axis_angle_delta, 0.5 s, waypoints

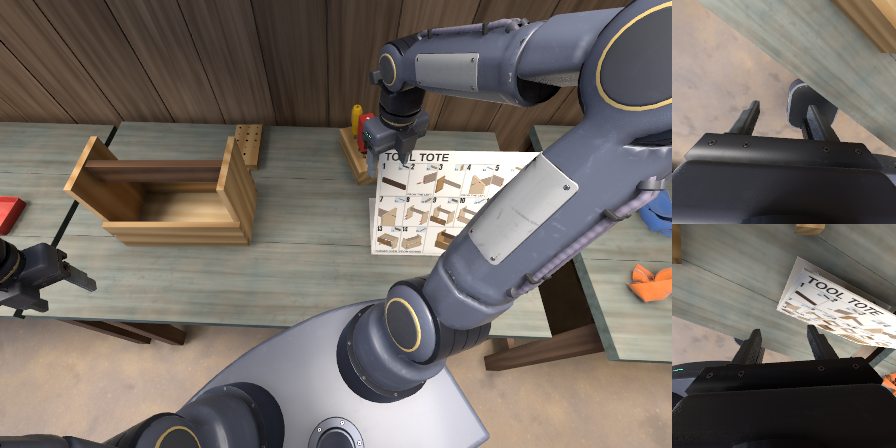R 361 -321 316, -1 0 -100, 0 -100 0, 66. L 394 318 279, 0 0 -100, 1 -100 0, 69. Base. Head -27 61. Camera 30 -30 825, 43 -22 -87, -46 -89 0

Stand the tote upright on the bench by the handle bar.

right position: 0.0 0.0 0.0
left position: -0.3 0.2 -0.2; rotation: 0.20 0.41 -0.89 0.6
base: 0.0 -0.1 0.0
head: 0.1 0.0
